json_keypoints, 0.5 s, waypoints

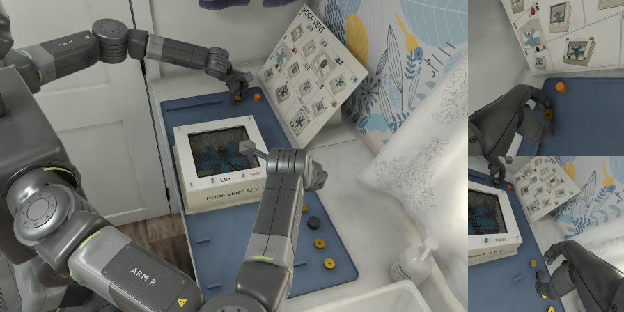R 467 -318 150, 0 0 -100, 95 30 0, 42, tips 15 18 124, 23 75 125, 7 75 125, -10 40 66, -21 39 59. L 675 165 19, 0 0 -100, -92 -38 0, 38, tips 15 -21 124, 24 -73 126, 7 -73 125, -10 -40 66, -22 -39 59. Base. Camera 38 -630 822, 42 53 -74, 80 -61 2
{"right": {"points": [467.2, -318.5, 269.8, 437.9, -327.2, 149.8, 496.6, -308.5, 149.9], "thumb": [15.4, 18.5, 124.2], "index": [23.4, 74.8, 125.3], "middle": [6.7, 75.3, 125.1], "ring": [-10.0, 40.0, 65.8], "little": [-21.4, 39.2, 59.5]}, "left": {"points": [675.3, 165.6, 139.3, 648.7, 154.2, 19.3, 701.9, 176.0, 19.2], "thumb": [14.7, -20.6, 124.4], "index": [23.7, -73.2, 125.5], "middle": [6.5, -73.0, 125.4], "ring": [-10.0, -40.4, 65.8], "little": [-21.6, -38.9, 59.3]}, "base": [0.0, 0.0, 0.000]}

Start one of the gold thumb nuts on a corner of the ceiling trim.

{"right": {"points": [467.1, -318.6, 269.9, 437.8, -327.4, 149.8, 496.6, -308.6, 150.0], "thumb": [15.4, 18.0, 124.2], "index": [23.3, 75.1, 125.3], "middle": [6.7, 75.4, 125.1], "ring": [-10.0, 40.0, 66.0], "little": [-21.2, 39.3, 59.6]}, "left": {"points": [675.0, 164.5, 139.1, 653.9, 155.3, 19.1, 696.6, 172.8, 19.1], "thumb": [14.7, -26.5, 124.4], "index": [23.7, -68.1, 125.5], "middle": [6.5, -67.9, 125.3], "ring": [-9.9, -40.1, 65.3], "little": [-21.4, -38.9, 59.3]}, "base": [0.0, 0.1, 0.000]}
